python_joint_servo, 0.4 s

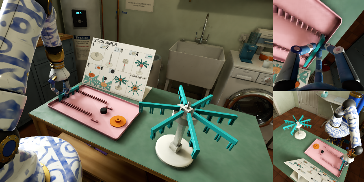R joints -44 43 19 91 -18 49 -39, 339 431 44, 0 -1 -100, -33 94 -1, 9, tips 0 -15 147, 9 6 145, -9 6 145. Torso joints 521. Camera 128 -316 514, 61 60 -53, 73 -68 8
arm.servo_j([-0.765, 0.758, 0.340, 1.584, -0.317, 0.860, -0.682])
arm.gripper.move(0.009)
arm.move_thumb(0.000, -0.015, 0.147)
arm.move_index(0.009, 0.006, 0.145)
arm.move_middle(-0.009, 0.006, 0.145)
torso.move(0.521)

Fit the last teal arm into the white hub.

arm.servo_j([-0.763, 0.755, 0.341, 1.584, -0.316, 0.862, -0.683])
arm.gripper.move(0.006)
arm.move_thumb(0.000, 0.006, 0.134)
arm.move_index(-0.009, -0.009, 0.132)
arm.move_middle(0.010, -0.009, 0.131)
